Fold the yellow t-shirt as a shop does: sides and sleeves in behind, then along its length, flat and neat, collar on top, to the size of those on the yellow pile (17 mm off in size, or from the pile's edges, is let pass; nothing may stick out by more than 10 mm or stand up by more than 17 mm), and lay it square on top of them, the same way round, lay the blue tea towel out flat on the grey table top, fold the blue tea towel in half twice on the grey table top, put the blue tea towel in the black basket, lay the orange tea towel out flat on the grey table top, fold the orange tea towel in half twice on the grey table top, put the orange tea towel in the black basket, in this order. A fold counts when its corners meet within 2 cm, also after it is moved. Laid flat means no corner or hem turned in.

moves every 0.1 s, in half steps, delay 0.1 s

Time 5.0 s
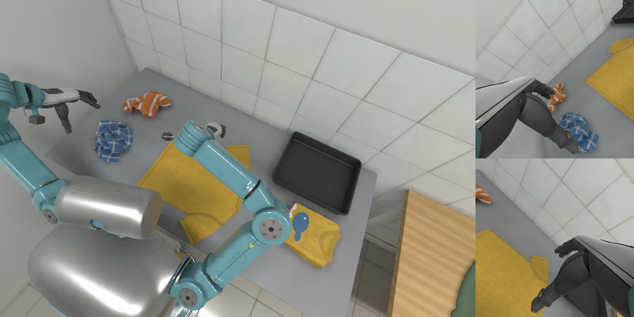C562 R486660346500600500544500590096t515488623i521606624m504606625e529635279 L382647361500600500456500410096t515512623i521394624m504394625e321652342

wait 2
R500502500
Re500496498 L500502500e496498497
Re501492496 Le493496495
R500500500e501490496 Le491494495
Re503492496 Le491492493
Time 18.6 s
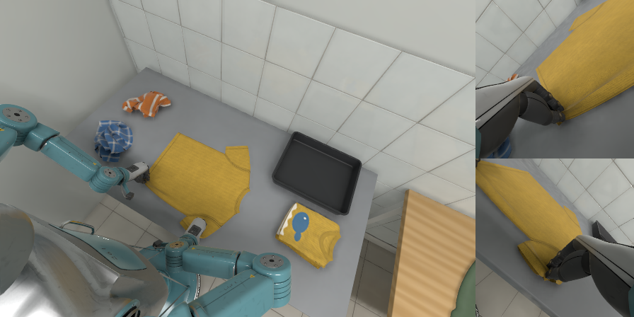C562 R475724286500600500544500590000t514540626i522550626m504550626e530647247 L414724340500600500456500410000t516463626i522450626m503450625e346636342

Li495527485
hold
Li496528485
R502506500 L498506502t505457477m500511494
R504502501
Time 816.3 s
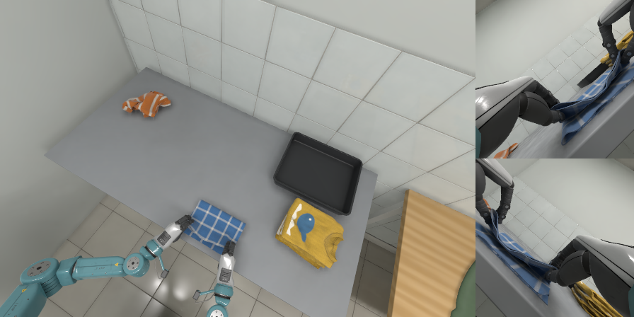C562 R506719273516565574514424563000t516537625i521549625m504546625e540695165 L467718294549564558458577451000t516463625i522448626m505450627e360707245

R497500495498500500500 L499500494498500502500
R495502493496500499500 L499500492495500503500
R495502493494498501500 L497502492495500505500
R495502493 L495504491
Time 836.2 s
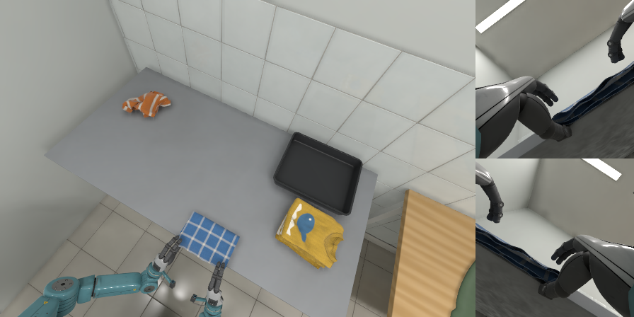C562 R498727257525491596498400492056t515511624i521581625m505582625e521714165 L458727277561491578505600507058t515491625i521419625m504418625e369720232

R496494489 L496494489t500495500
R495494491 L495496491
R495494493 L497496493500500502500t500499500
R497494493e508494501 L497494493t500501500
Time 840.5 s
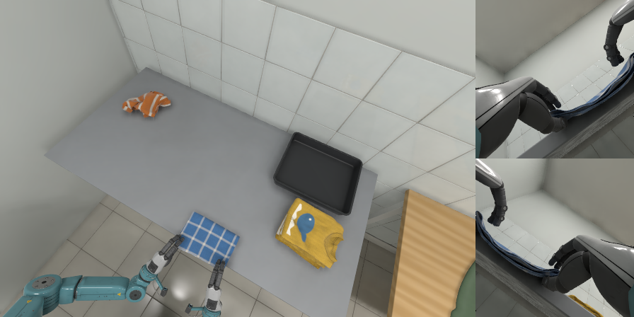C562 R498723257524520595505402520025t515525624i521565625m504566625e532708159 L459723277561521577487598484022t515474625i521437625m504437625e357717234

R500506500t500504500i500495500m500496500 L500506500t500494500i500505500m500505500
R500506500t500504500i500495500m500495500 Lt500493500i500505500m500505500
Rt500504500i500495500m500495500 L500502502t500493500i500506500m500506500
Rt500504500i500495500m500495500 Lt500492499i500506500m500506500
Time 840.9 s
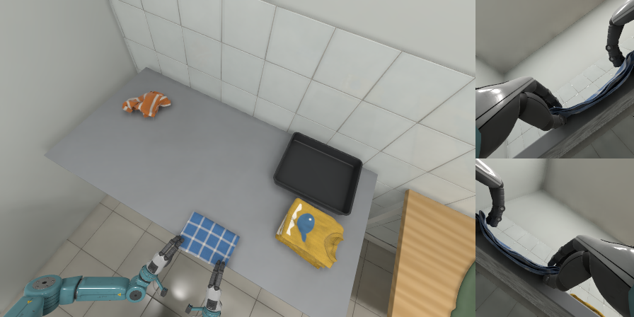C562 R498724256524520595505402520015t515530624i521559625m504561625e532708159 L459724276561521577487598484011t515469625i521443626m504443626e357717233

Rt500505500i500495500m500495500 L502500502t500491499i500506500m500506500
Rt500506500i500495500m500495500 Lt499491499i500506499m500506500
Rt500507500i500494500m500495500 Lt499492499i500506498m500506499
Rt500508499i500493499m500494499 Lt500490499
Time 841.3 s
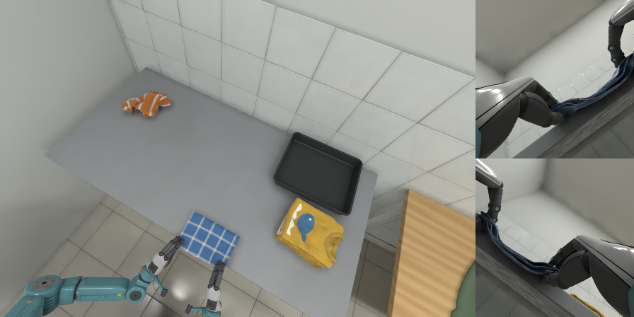C562 R498724256524521595505402520010t515531625i521555626m504556626e532708159 L459724276561521577487598484002t515465626i521448626m504449626e357717233

Rt500510499i500492498m500494500 Lt500488497i500507498
Rt500509499m500494500 Lt501482494i499510496m501506497
Rt500505499i499497499m500496500 Lt502477491i498514494m501508495
Rt500512496i499492497m501496497 Lm501508496
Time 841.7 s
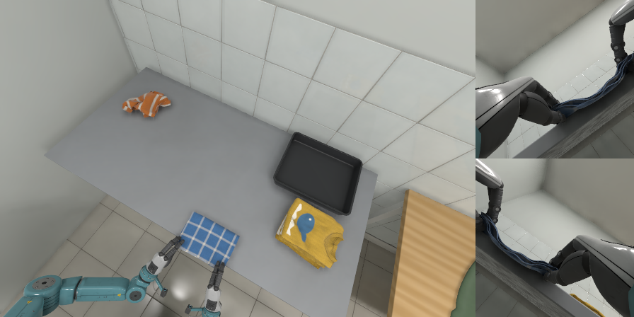C562 R497724256524521595505402520002t515534626i522551626m504551627e532708159 L459724276561521577487598484000t515465626i522450626m504450627e357717233

Rt501519494i498488495m501494496
Rt502523492i498485494m501492496
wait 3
R504498503500500500500 L499498504500500500500
R504496503498500502500 L499496504
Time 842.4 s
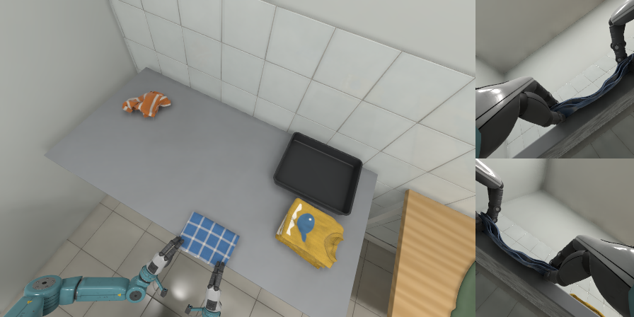C562 R497724256524521595505402520001t515534626i522549625m504551627e532708159 L459724276561521576487598483000t515465626i520450625m504451626e357717233

R504492503496500501500 L500492502498500502500
R504488503494500501500 L498488502495498505500
R504482503490502502500e514484500 L498486502493498507500e489490508
R504478503487502504500 L500482502489500508500t502479493i500511495m501506496
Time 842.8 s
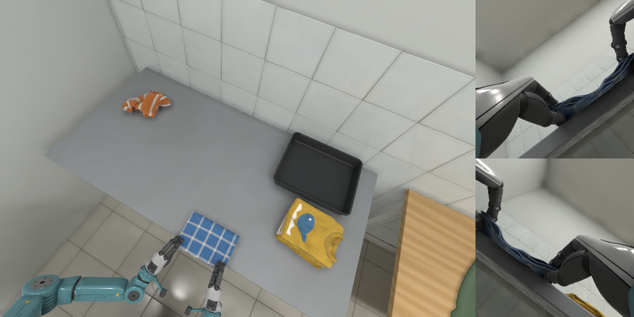C562 R498722256524525594506403524001t515534626i522549625m504551627e533707158 L458722277560525576485597481000t515465626i520450625m504451626e356716233

R503474505485500504500t501518495i498490496m500494497 L501474504486500510500t501484495i500508497m501505497
R505470507483500504500t500514496i499493497m500495497 L503470507486500512500t501486496i500507498m500504498
R504466511479500505500 L504466511484500512500
R506466513477500505500 L508464513482500513500
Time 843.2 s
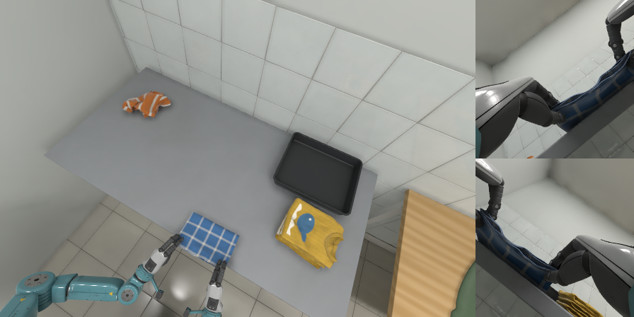C562 R499717257523537590509407535001t515534626i522549625m504551627e537703158 L459717278557537573477593471000t516465626i522449626m504451626e353714236

R508464515479500507500 L510464516482500513500
R510464518479500507500e520464515 L510464518482500513500
R509464520479500505500e519460519 L507464519484500514500
R507464519479498505500t501515496 L510464518484500514500
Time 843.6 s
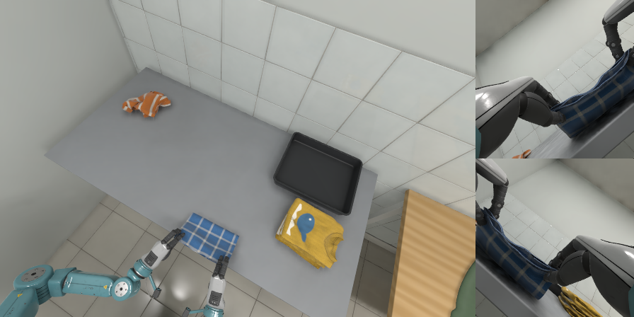C562 R500711260522550584513413548001t515533626i522548625m504551626e541697160 L460711280553550568469587461000t516466626i522450626m503451626e354710240

R510462518481500505500 L510462518484500512500
R510462518485500504500 L510462518486500510500e515464533
R509462520485500504500 L509462520489500508500e515462533
R511460522485500504500 L509462520489500508500m501504498
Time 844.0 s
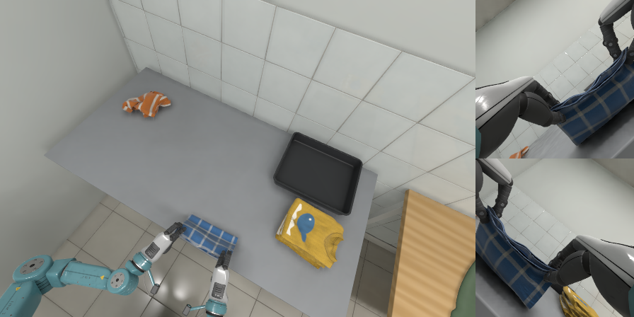C562 R502703264519563576516422561001t515533626i522548625m504551626e544689163 L462702285548563562461578451000t516466626i522450626m503451626e357703247

R511460522487500504500 L511462520489500508500
R511460522488500502500 L513460522489500508500
R511462524486500502500 L513460524489500508500t500485496
R512462526485500504500 L510462526489500508500
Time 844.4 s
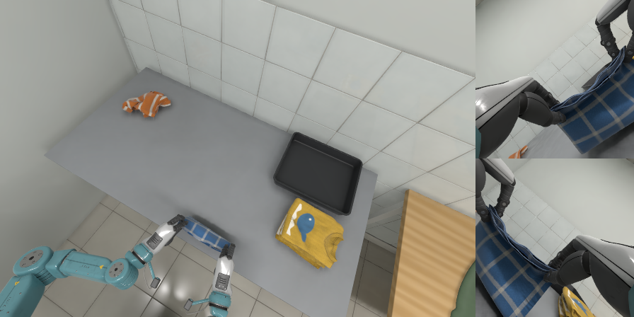C562 R504694269518570569517429568001t515533626i522548625m504551626e545682168 L465694289544570556457571445000t516466626i522450626m504451626e361696253

R512462526487500504500e501456522 L512464526488500510500
R514464526487500504500 L514464526489500508500
R514466528490500502500 L514464528491500507500
R514468530492500501500 L514466530493500505500
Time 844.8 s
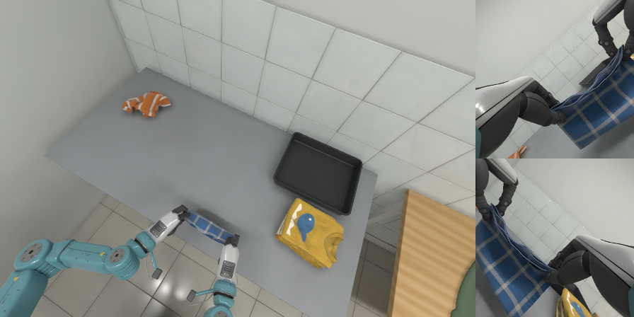C562 R507688274516577562519436574001t515533626i522548625m504551626e545673172 L467688294539577550453564440000t516465626i522450626m504451626e366688258

R515468533496500501500 L515468533e520468515
R519468533498500502500 L517470535498500502500
R519470535498500502500 L519470537
R518470539498500500500 L518470539
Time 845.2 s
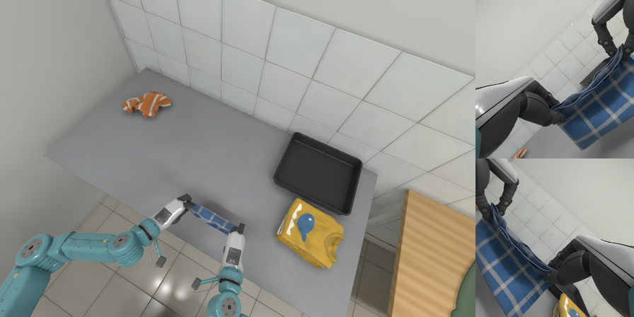C562 R510680281515580558520440577001t515533626i522548625m504551626e544668176 L471680301537580547451560437000t516465626i522450626m504451626e371681261

R520472541498500500500 L518472541500500502500
R522474542498500500500e487474522 L520474541498500502500
R522476542e485474522 L522474542498500502500
R520476539498500500500t501517495i498493497 L520476539
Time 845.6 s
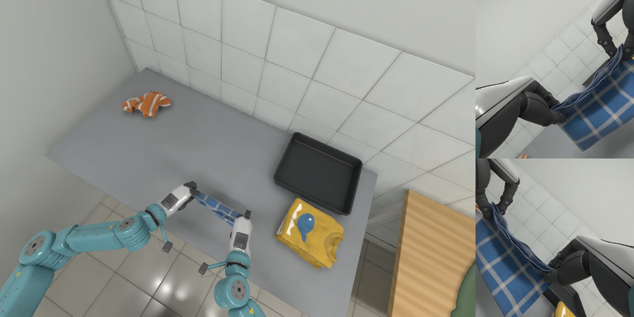C562 R514675289515581557520441578001t515533626i522548625m504551626e542663181 L475675309536581547450559436000t516465626i522450626m504451626e376676263

R517480535t501515496i498494498 L517480537t500484495i498509497m500505498
R516486531 L515486533498500500500t500485496i498507497m500504498
R512488526500500500500 L512488526
R510490518 L508490517
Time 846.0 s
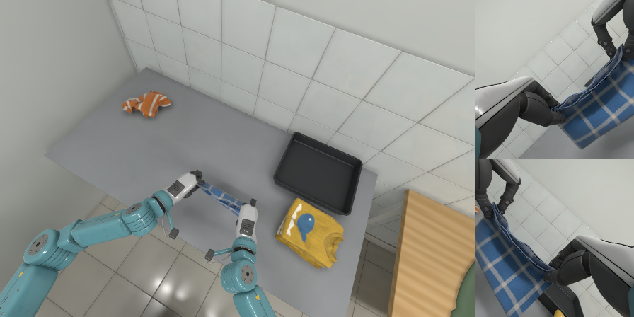C562 R518671297515582556520442579001t515533626i521549625m504551626e538660185 L479671318536582545450558436000t515466626i521451625m503451626e382672263

R506494511 L504492511i500506498
R505496507 L503496507
L502500502500500502500
Lm501505498
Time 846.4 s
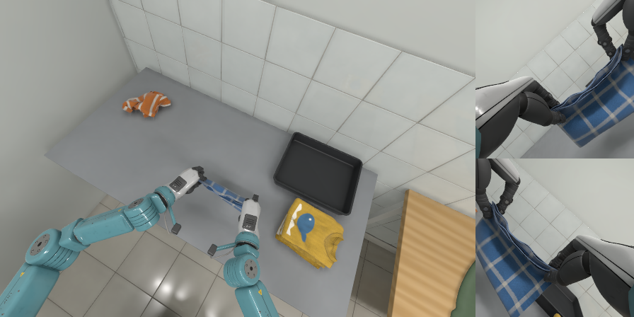C562 R520670300514582556520442579001t515534626i521549625m504551626e536658187 L480670320536582545450558436000t515466626i522450625m503451626e384670263

hold
hold
hold
hold
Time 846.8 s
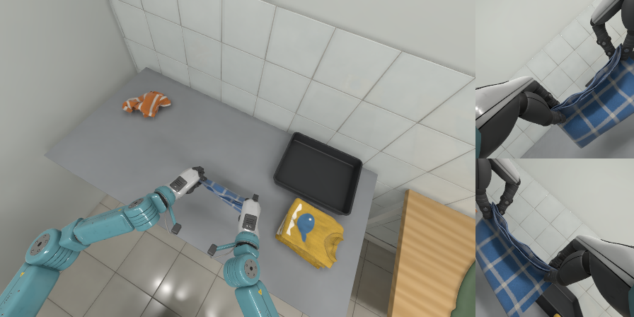C562 R520670300514582556520442579001t515534626i521549625m504551626e536658187 L480670320535582545449557436000t515466626i522450625m504451626e385670263

hold
hold
hold
hold
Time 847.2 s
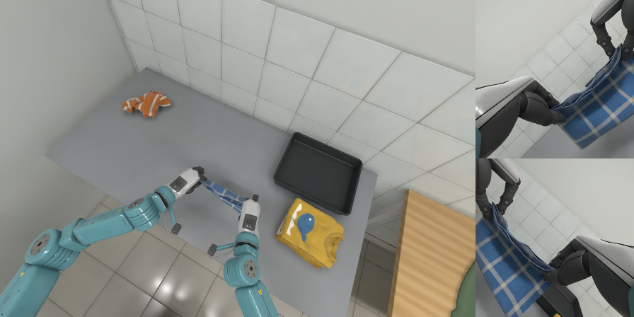C562 R520670300514582556520442579001t515534626i521549625m504551626e536658187 L480670320535582545449557436000t515466626i522450625m504451626e385670263

B503498500
B508494500
R502502500498500502500 B515488500
B522482500
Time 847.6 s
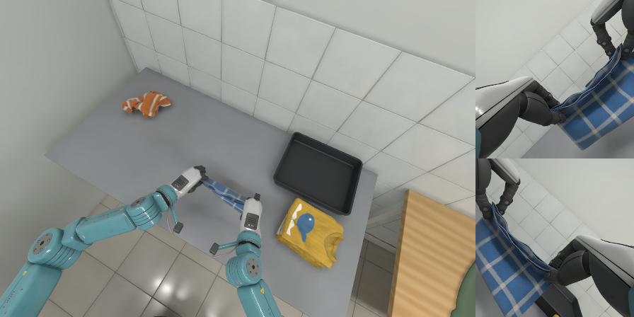C562 R522669301514582556520442579001t515534626i521549625m504551626e538658188 L482669321535582545449557436000t515466626i522450625m504451626e386670264

B529477500
B535472501
B539468501
B543465501
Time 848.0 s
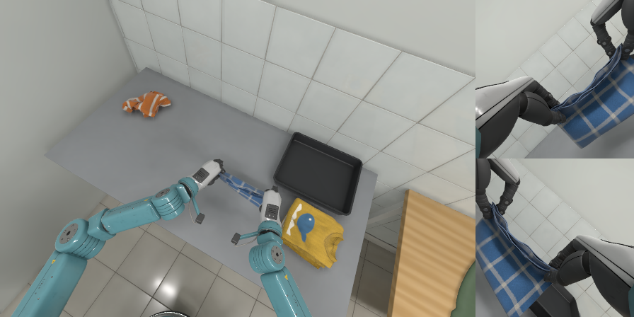C562 R538670308514582555520443580001t515534626i521549625m504551626e552658195 L498670328535582545449557436000t515466626i522450625m504451626e400670270

B547462500
B550460500
B552458501
B553457501
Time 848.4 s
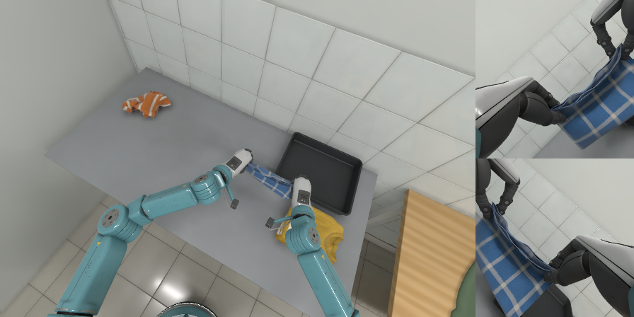C562 R559670318514582555520443580001t515534626i521549625m504551626e576658206 L519670338535582545449557436000t515466626i522450625m504451626e424670281

B553457501
B553458500
B551459500
B548461501
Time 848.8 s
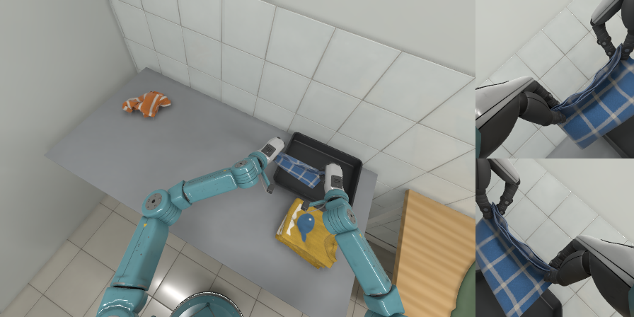C562 R590670333514582555520443580001t515534626i521549625m504551626e604658219 L550670353535582545450557435000t515466626i522450625m504451626e452670294

B545464501
B541467500
B537471500
B531475501
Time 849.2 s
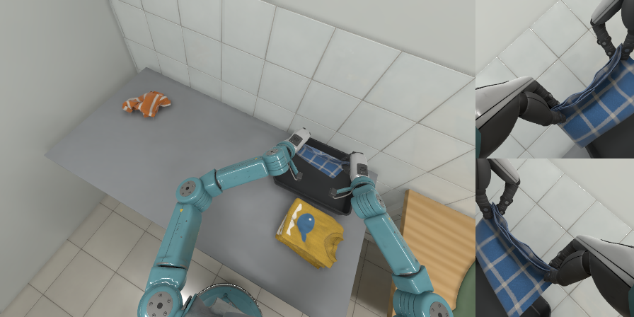C562 R610670342513582555520443580001t515534626i521549625m504551626e627658230 L570670362535582545450557435000t515466626i522450625m504451626e475670305

B525480501
B519485500
B512490500
B505495500
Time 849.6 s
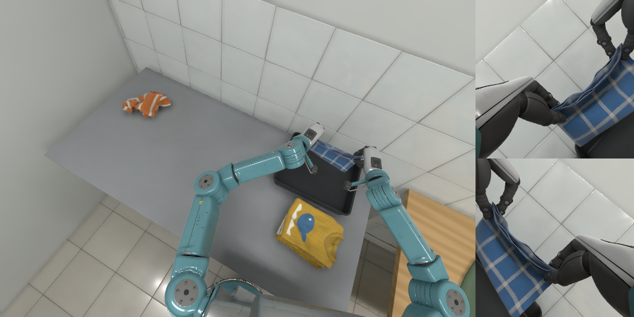C562 R624670349513582555520443580001t515534626i521549625m504551626e641658236 L585670369535582545450557435000t515466626i522450625m504451626e489670311

hold
R498498500
hold
hold
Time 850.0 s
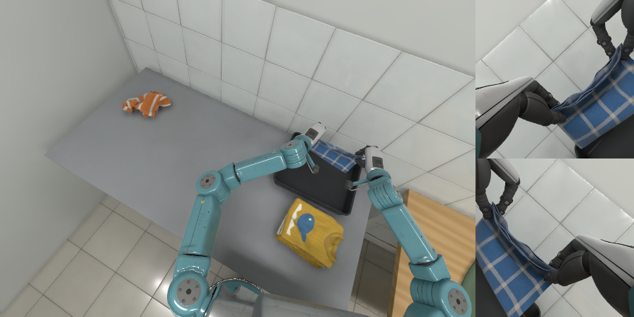C562 R625670349513582555520443580001t515534626i521549625m504551626e642658237 L585670369535582545450557435000t515466626i522450625m504451626e490670312

hold
hold
hold
hold
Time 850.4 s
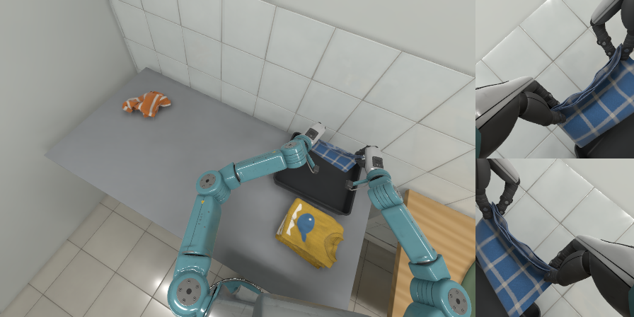C562 R625670349513582555520443580001t515534626i521549625m504551626e642658237 L585670369535582545450557435000t515466626i522450625m504451626e490670312

hold
hold
hold
hold
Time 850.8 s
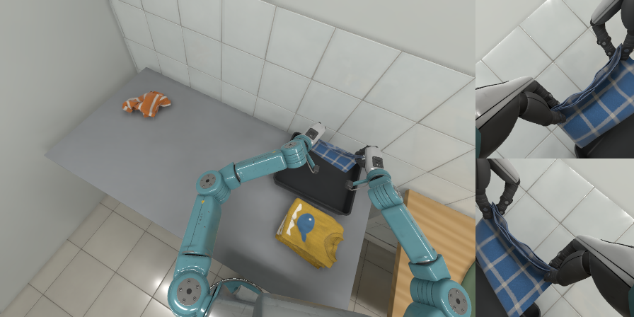C562 R625670349513582555520443580001t515534626i521549625m504551626e642658237 L585670369535582545450557435000t515466626i522450625m504451626e490670312

hold
hold
hold
R502500502
R502502502 L502502502
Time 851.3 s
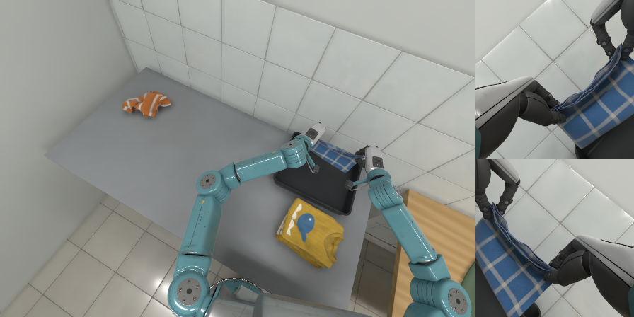C562 R625670349513582555520443580001t515534626i521549625m504551626e642658237 L585670369535582545450557435000t515466626i522450625m504451626e490670312

R503504505 L505504507
R507506509 L507506509
R510510514 L508508513
R512512518 L512512518
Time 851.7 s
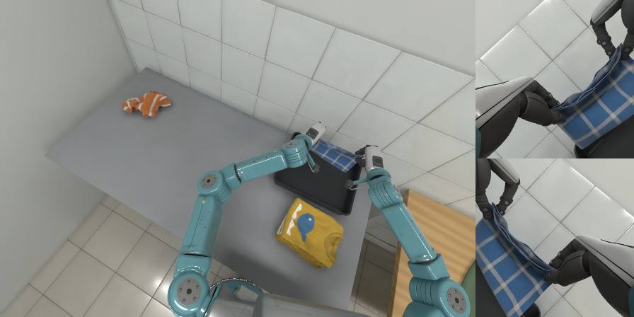C562 R626670351513582555520443580001t515534626i521549625m504551626e642659238 L586670370535582545450557435000t515466626i522450625m504451626e491670312

R513516520 L515516520
R515520522 L515518522
R517522525 L515522524500502500500
R517524525 L515526524
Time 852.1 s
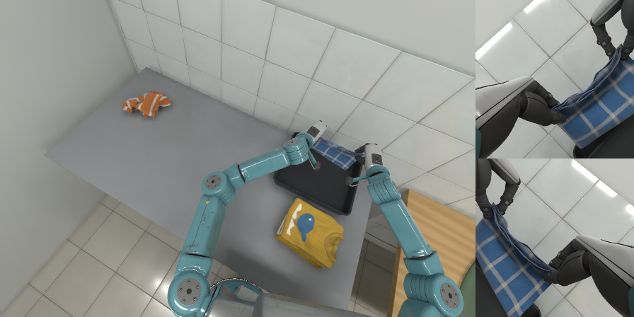C562 R628674355513582555520443580001t515534626i521549625m504551626e640660240 L589674375535582545450557435000t515466626i522450625m504451626e495670311

R513528520502502498500 L513528522
R512530518 L512530518
R508532517500500500500 L508532515
R508532515 L508534515
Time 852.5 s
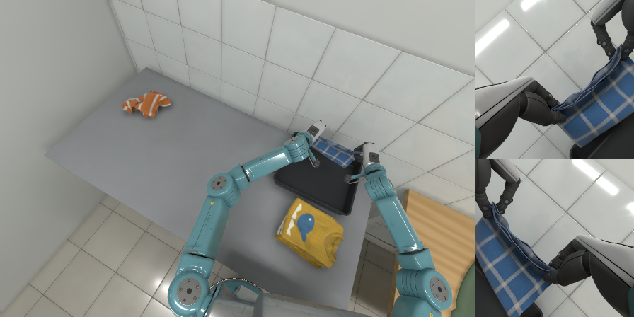C562 R631680360514582556520442579001t515534626i521549625m504551626e636663243 L592680379535582545449557435000t515466626i522450625m504451626e499671310

R508536513498500500500 L506536515
R506538513 L506538513498500500500
R504538511 L504538511
R503538507498500500500 L503538507
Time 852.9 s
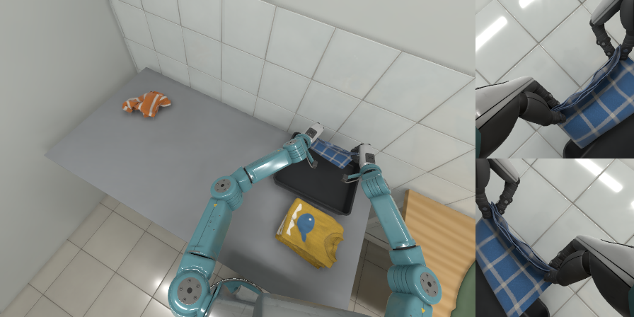C562 R633687363514582555520443580001t515534626i521549625m504551626e633666245 L593687382535582544449557435000t515466626i522450625m504451626e502674308

R502538500e496510501 L500536500500500502500
R497536493 L497536493
R494534487498500502500 L494534487498500502500
R493536481 L490534482
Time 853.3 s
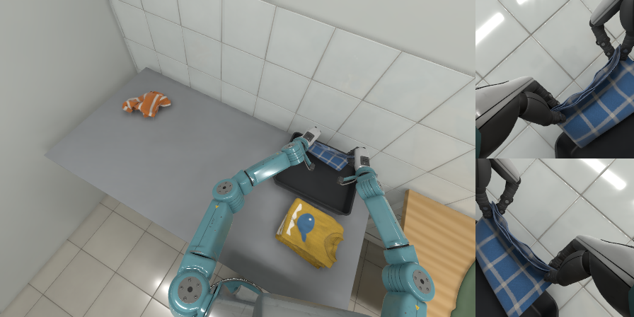C562 R633695363514583554520444580001t515534626i521549625m504551626e632669245 L593695383534583544449556435000t515466626i522450625m504451626e503677307

R491532478 L489532480
R487532478498500500500 L489532478498500502500e476520500
R489528478496500501500 L489530478
R489528478496500501500 L489528478495500503500
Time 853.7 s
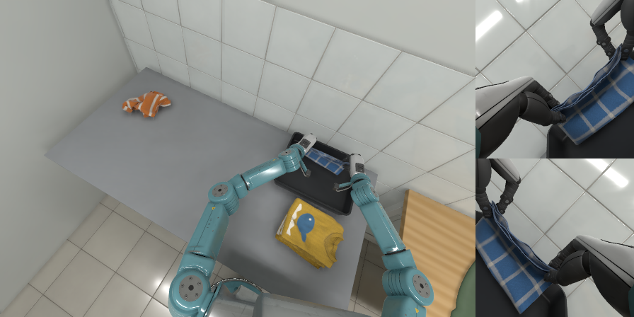C562 R631702359514584553520445581001t515534626i521549625m504551626e635674242 L591701379534584543448555434000t515466626i522450625m504451626e499682307

R489526478496500501500 L489526478495500503500
R489526476494500501500 L489524476495500503500
R487522476494500501500 L487524476495500503500
R487522476494500501500 L487522476495500503500
